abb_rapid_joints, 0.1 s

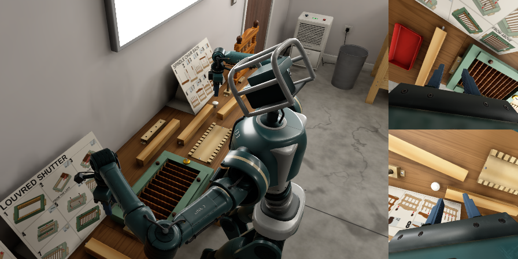R joints 112 77 -109 93 -85 92 -14, 432 -462 146, 1 0 -100, -50 86 0, 45. L joints 109 77 -97 103 -84 99 -138, 410 413 186, 1 0 -100, 26 -96 0, 43. Torso joints 378. Base. Camera -136 908 1075, 35 -70 -63, -88 -47 3
T_ROB_R: MoveAbsJ [112.4,76.5,-109.5,93.1,-84.6,91.7,-14.3], vmax, fine, tool0;
T_ROB_R: g_MoveTo 45.5;
T_ROB_L: MoveAbsJ [109.0,77.0,-97.4,103.2,-83.6,99.5,-138.2], vmax, fine, tool0;
T_ROB_L: g_MoveTo 42.6;
Set_torso [378.4];
Set_base [0.0,0.0,0.0];

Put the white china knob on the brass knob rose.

T_ROB_R: MoveAbsJ [111.7,76.5,-109.2,92.4,-84.9,91.3,-5.5], vmax, fine, tool0;
T_ROB_L: MoveAbsJ [109.1,76.9,-97.5,103.2,-83.6,99.5,-138.1], vmax, fine, tool0;
